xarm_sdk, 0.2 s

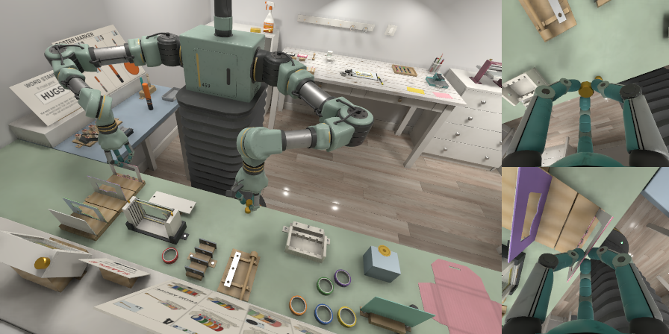R 401 -272 105, -1 0 -100, -100 0 1, 8, tips 0 -11 147, 11 6 146, -10 6 147. L 449 254 144, 1 0 -100, 11 -99 0, 20, tips 0 19 146, 14 -9 146, -15 -10 145. Base. Camera 911 360 742, -71 -17 -68, -29 95 6
right.set_servo_cartesian([400.6, -271.5, 105.4, 179.7, 0.1, -89.7])
right.set_gripper_position(47)
right.move_thumb(0.0, -10.9, 146.5)
right.move_index(10.9, 6.5, 146.5)
right.move_middle(-10.4, 6.2, 146.9)
left.set_servo_cartesian([449.1, 254.2, 144.4, 180.0, -0.3, 6.5])
left.set_gripper_position(119)
left.move_thumb(0.0, 18.9, 145.7)
left.move_index(14.4, -8.7, 146.5)
left.move_middle(-15.3, -9.6, 145.5)
base.move(0.0, 0.0, 0.0)

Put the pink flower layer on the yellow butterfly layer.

right.set_servo_cartesian([400.4, -271.4, 105.3, 179.7, 0.2, -89.8])
right.set_gripper_position(0)
right.move_thumb(0.0, -9.1, 146.5)
right.move_index(7.0, 4.0, 146.5)
right.move_middle(-5.5, 3.3, 146.9)
left.set_servo_cartesian([449.2, 254.0, 144.5, 179.9, -0.3, 6.5])
left.set_gripper_position(31)
left.move_thumb(1.0, 9.1, 141.9)
left.move_index(5.5, -3.2, 142.3)
left.move_middle(-5.3, -2.2, 140.4)
base.move(0.0, 0.2, 0.0)
